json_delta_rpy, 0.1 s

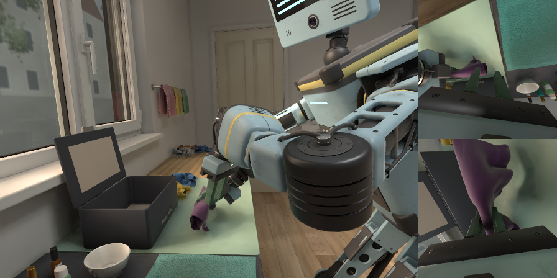R 530 17 69, 79 1 -61, -61 0 -79, 21. L 472 166 147, 29 -17 -94, 50 87 0, 30. Base. Camera 390 794 389, 14 -98 -14, -99 -13 -5

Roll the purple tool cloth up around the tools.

{"right": {"grip": 0.17}}
